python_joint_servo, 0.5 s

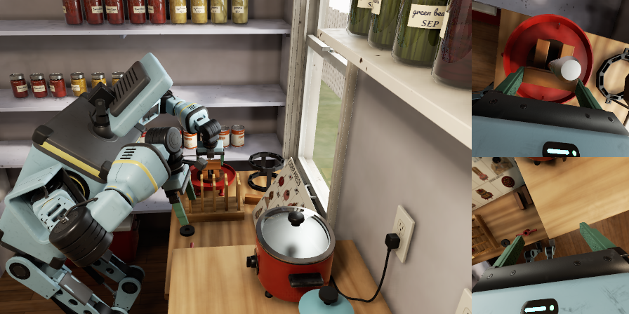R joints 147 53 -81 120 -76 101 -112, 442 -234 370, 26 0 -97, 0 -100 0, 110. L joints 139 77 -116 120 -104 96 142, 407 462 139, -6 34 -94, 99 17 0, 93. Torso joints 339. Base. Camera 638 -1146 1004, -6 89 -46, 100 8 1
right.servo_j([2.568, 0.933, -1.421, 2.097, -1.325, 1.771, -1.947])
right.gripper.move(0.110)
left.servo_j([2.422, 1.348, -2.025, 2.090, -1.809, 1.676, 2.474])
left.gripper.move(0.093)
torso.move(0.339)
base.move(0.000, 0.000, 0.000)

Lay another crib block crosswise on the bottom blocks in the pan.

left.servo_j([2.422, 1.348, -2.021, 2.097, -1.810, 1.677, 2.482])
left.gripper.move(0.109)
